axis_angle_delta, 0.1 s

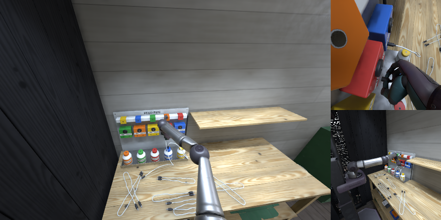R 821 52 233, 51 39 -77, -9 -86 -50, 1, tips 17 35 106, 18 57 108, 6 45 63, -10 44 56, -22 42 51. Base. Camera 33 142 929, 87 -11 -47, -13 -99 0

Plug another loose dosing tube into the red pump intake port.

position: 0.5 -0.1 0.1; rotation: -0.15 -0.64 0.75 0.7; gripper: 0.0; thumb: 0.4 2.2 -1.4; index: 0.6 -2.1 -1.6; middle: 0.0 0.0 0.0; ring: 0.0 0.0 0.0; little: 0.0 0.0 -0.1
base: 0.0 0.0 0.0
